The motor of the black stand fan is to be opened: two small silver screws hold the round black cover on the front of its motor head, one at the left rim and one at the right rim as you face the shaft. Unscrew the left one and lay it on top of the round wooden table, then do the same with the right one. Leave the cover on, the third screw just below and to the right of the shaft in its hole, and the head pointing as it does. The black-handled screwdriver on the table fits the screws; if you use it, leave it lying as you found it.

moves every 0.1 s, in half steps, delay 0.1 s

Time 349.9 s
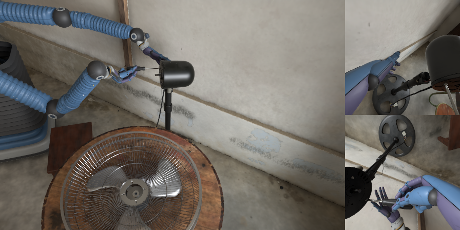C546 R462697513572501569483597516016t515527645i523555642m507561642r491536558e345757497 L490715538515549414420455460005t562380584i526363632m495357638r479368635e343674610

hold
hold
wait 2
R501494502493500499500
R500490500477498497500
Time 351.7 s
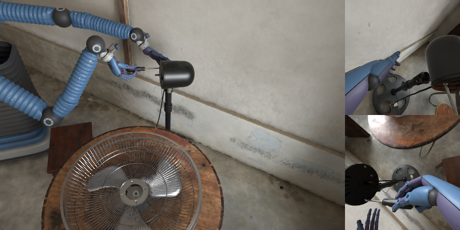C546 R462696514573543553497579439016t514527645i523555642m507561643r491536558e351747472 L490715538515549414420455460005t562380584i526363632m495357638r479368635e343674609

R499494509460498493500
R499494509460498493500
R499492509463500494500
R498494510463500494500
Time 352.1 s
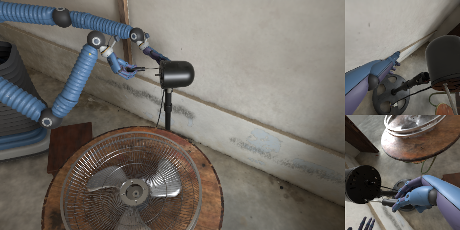C546 R462696514575553540501559419016t514527645i523555642m507561643r491536558e353742465 L490715538515549414420455460005t562380584i526363632m495357638r479368635e343674609

R499496509460498493500
R499496509460498493500
R499496507462498492500
R499496509463498494500
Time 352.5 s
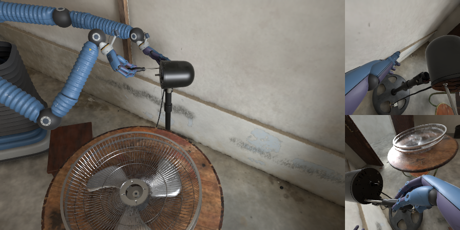C546 R462696515578558524504534406016t514527645i523555642m507561643r491536558e355737459 L490715538515549414420455460005t562380584i526363632m495357638r479368635e343674609

R499496507463498494500
R499498509462498492500
R499500509460498493500
R499498509460498493500
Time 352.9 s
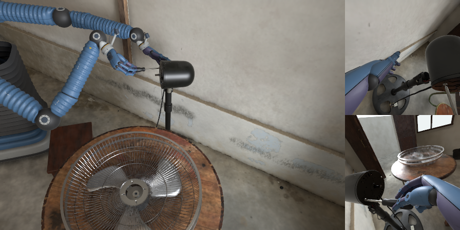C546 R461696515580559509507506400016t514527645i523555642m507561643r491536558e356732455 L490715538515549414420455460005t562380584i526363632m495357638r479368635e343674609

R500496506463498494500
R500498506463498494500
R499502507462498492500t504526497
R499500509460498493500
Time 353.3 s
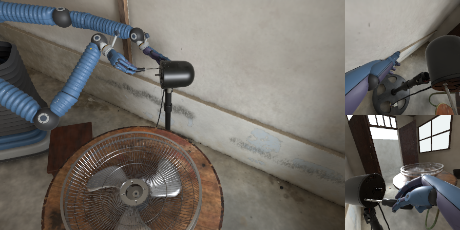C546 R461696515583556494507478403016t514527645i523555642m507561643r491536558e357728451 L490714538515549414420455460005t562380584i526363632m495357638r479368635e343674609

R500500506460498493500
R500500506463498494500
R500502506463498494500
R500500506460498493500
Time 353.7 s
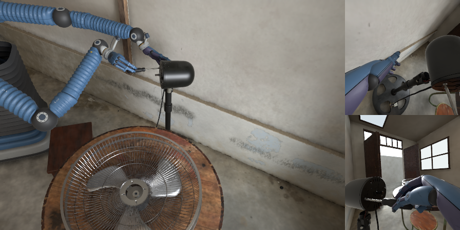C546 R461697516586548480507451413016t514527644i523555642m507561643r491536558e357724447 L490715538515549414420455460005t562380584i526363632m495357638r479368635e343674609

R500502506460498493500
R500504504462498492500
R502504504462498492500
R502500504461498494500
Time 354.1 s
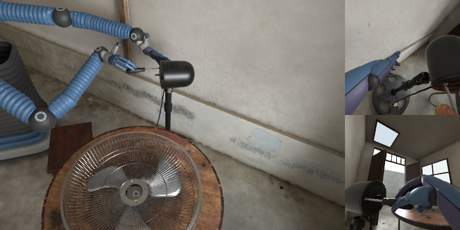C546 R461698516588536469504428431016t515527644i523555642m507561642r491536558e357721443 L490715538515549414420455460005t562380584i526363632m495357638r479368635e343674609

R502500504461498494500
R501504502462498492500
R501506502462498492500
R502500504461498494500
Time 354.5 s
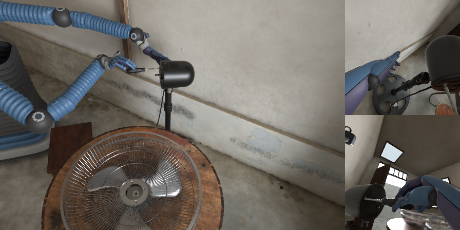C546 R461698516590521462501412453016t515527644i523555642m507561642r491536558e356719439 L490715538515549414420455460005t562380584i526363632m495357638r479368635e343674609

R503500501461498494500
R502502499460498493500
R502504499460498493500
R502500499461498494500
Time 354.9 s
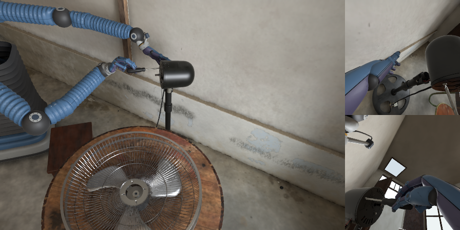C546 R461698516591506458497402480016t515527644i523556642m507561642r491536558e355716434 L490714538515549414420455460005t562380584i526363632m495357638r479368635e343674609

R503500501463498494500
R502502499462498492500
R502504499460498493500
R501502497461498494500
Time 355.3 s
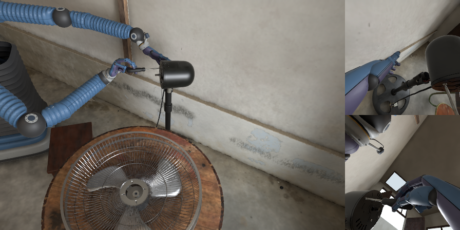C546 R461699516591489460492401508016t515527644i523556642m507561642r491536558e353713429 L490714538515549414420455460005t562380584i526363632m495357638r479368635e343674610

R503498497461498494500
R502498495461496494500
R503498497461498494500
R503502497462498492500
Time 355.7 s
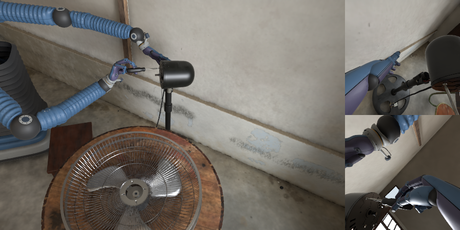C546 R461699515591475467488407536016t515527644i523556642m507561642r491536558e350709422 L490714538515549414420455460005t562380584i526363632m495357638r479368635e343674610

R503502497460498493500
R502498495461498494500
R502494495461498494500
R503494497461498494500t501526498i499492497m499483492
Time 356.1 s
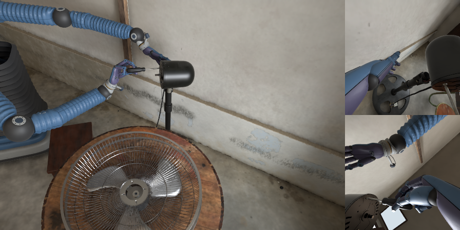C546 R461699514590463476483422560016t516527644i523556642m507561642r491536558e347705416 L490715538515549414420455460005t562380584i526363632m495357638r479368635e343674610

R502498495460498493500
R502498495460498493500
R502496495470498495500
R502494499
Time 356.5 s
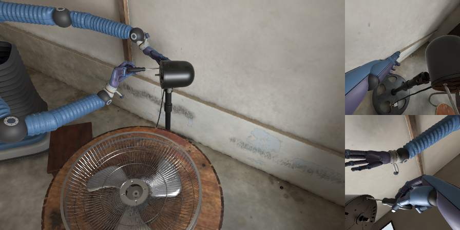C546 R461699514588453489479442579016t515527645i523556642m506561642r491536558e344699410 L490715538515549414420455460005t562380584i526363632m495357638r479368635e343674610

hold
R501494502498500501500
hold
R503492501500500500500t500525497
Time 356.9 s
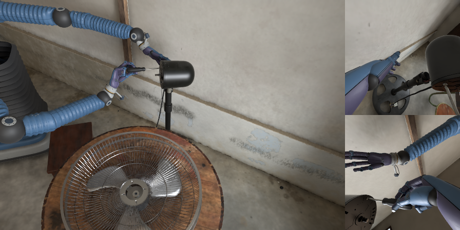C546 R461699514588453492478445581016t515527645i523556642m506561642r491536558e343698409 L490715538515549414420455460005t562380584i526363632m495357638r479368635e343674610

R498494501
hold
R498494501
R494492500
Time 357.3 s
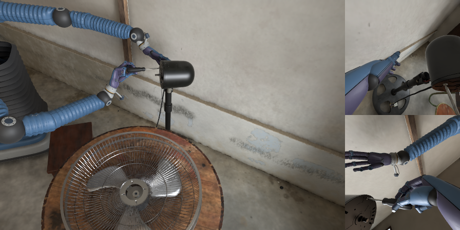C546 R461699514588453492478445581016t515527644i523555642m506561642r491536558e343698409 L490715538515549414420455460005t562380584i526363632m495357638r479368635e343674610

R489490500501502502500
R490474506502506514500
R492456512505508528500
R493444516506510534500
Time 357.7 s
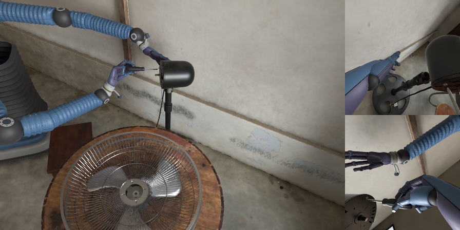C546 R460697514591459489484443581016t515527644i523555642m506561643r491536558e342697407 L490715538515549414420455460005t562380584i526363632m495357638r479368635e343674610

R495448513506510534500
R499448513506510534500e506472500
R505446513504510537500
R508444514504510537500
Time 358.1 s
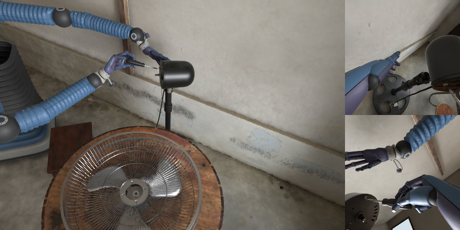C546 R461688516597484480506438578016t515527644i523555642m506561643r491536558e342692405 L490715538515549414420455460005t562380584i526363632m495357638r479368635e343674610

R509450511506510536500 L490494502
R513452512506512536500
R516450513506512536500
R520452511506510534500
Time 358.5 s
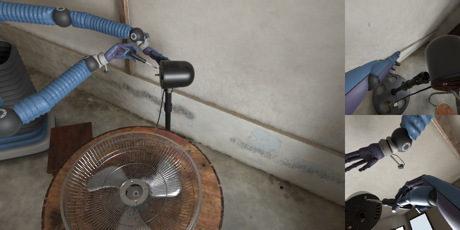C546 R464679518595511472529440574016t515527644i523555642m506561643r491536558e345684407 L490715538515549414420455460005t562380584i526363632m495357638r479368635e343674610

R525456509506510534500e530454531
R531458507506510536500
R535456507504512537500
R538460508504510537500
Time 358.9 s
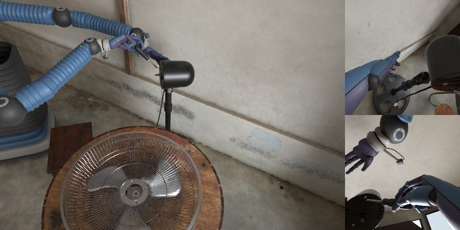C546 R470673519587536466549447569016t515527644i523555642m506561643r491536558e351674413 L490715538515549414420455460005t562380584i526363632m495357638r479368635e343674610

R539462506506510536500
R541466505506512536500
R543468504506512536500
R542470502506510534500e533462558
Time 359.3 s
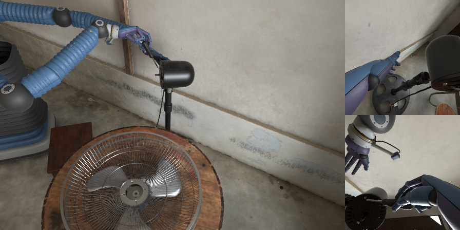C546 R478667520571559461568460562016t515527644i523555642m506561643r491536558e358665423 L490715538515549414420455460005t562380584i526363632m495357638r479368635e343674610

R539472501505510533500e531466559
R522480502504506520500e521480541
hold
R497496499
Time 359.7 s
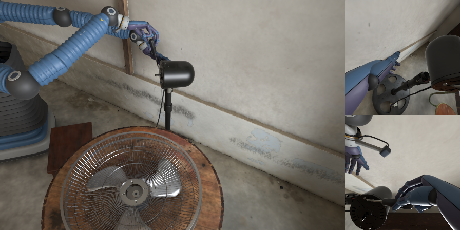C546 R485665520556573460577472557016t514527644i523555642m506561643r491536558e363658433 L490715538515549414420455460005t562380584i526363632m495357638r479368635e343673611

hold
hold
hold
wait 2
R498494501
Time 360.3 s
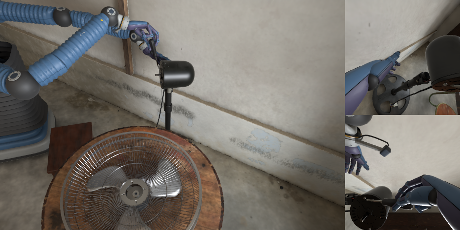C546 R485665520556573460577472557016t514527644i523555642m506561643r491536558e363658433 L490715538515549414420455460005t562380584i526363632m495357638r479368635e343673611

hold
R499496503
R500496506
R504496509
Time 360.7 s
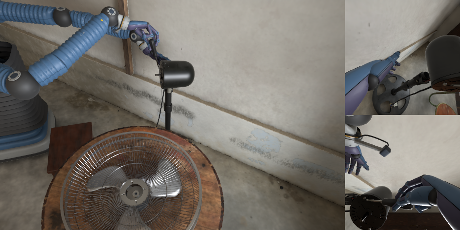C546 R485665520556573460577472557016t514527644i523555642m506561643r491536558e363658433 L490715538515549414420455460005t562380584i526363632m495357638r479368635e343673611

R504496509
R502498506
R499496503
hold
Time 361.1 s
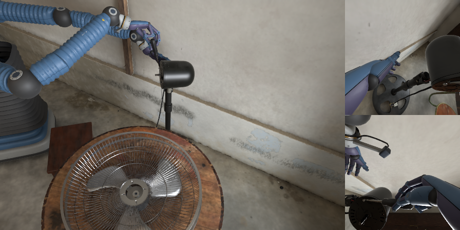C546 R486665521556573460577472557016t514527644i523555642m506561643r491536558e364658435 L490715538515549414420455460005t562380584i526363632m495357638r479368635e343673611

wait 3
R496496502
R497498503
R499498503
R498498501
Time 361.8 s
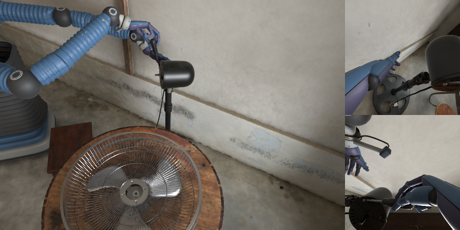C546 R486665521556573460577472557016t514527644i523555642m506561643r491536558e364658435 L490715538515549414420455460005t562380584i526363632m495357638r479368635e343673611

R496498502
R496498502
hold
Rt500525498i498492496m500482491
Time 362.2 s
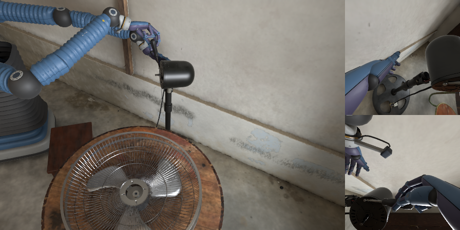C546 R486666521556573460577472557016t514527644i523555642m506561643r491536558e364658435 L490715538515549414420455460005t562380584i526363632m495357638r479368635e343673611

hold
hold
hold
hold
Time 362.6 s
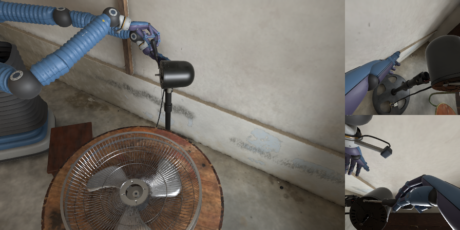C546 R486666521556573460577472557016t513527644i523555641m507561643r491536558e364658435 L490715538515549414420455460005t562380584i526363632m495357638r479368635e343673611

hold
hold
Rt502526497i499493497
hold
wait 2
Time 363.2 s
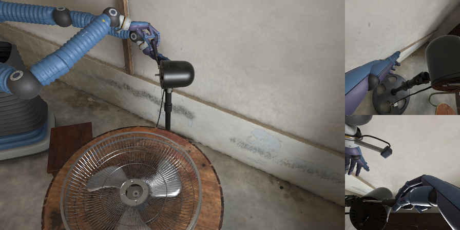C546 R486666521556573460577472557016t514527644i523555641m507562643r491536558e364658435 L490715538515549414420455460005t562380584i526363632m495357638r479368635e343673611

R496494502
hold
Rt503525498
R496496502
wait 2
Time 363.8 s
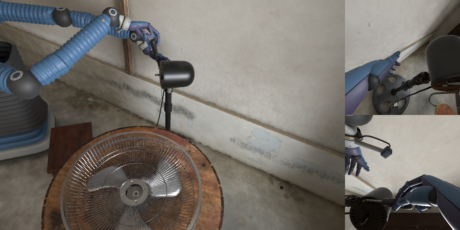C546 R486666521556573460577472557016t515527644i523555641m507561643r491536558e364658434 L490715538515549414420455460005t562380584i526363632m495357638r479368635e343673611

hold
hold
hold
R496494502
hold
hold
R496496502
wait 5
R497494499
hold
R496494500
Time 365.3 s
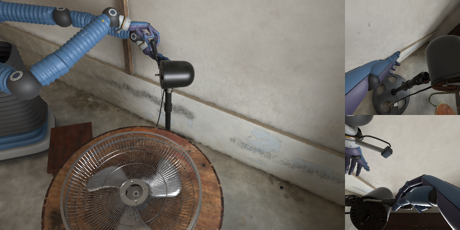C546 R486666521556573460577472557016t515527644i523555641m507561643r491536558e364658434 L490715538515549414420455460005t562380584i526363632m495357638r479368635e343673611

R496494500
hold
hold
R498494501
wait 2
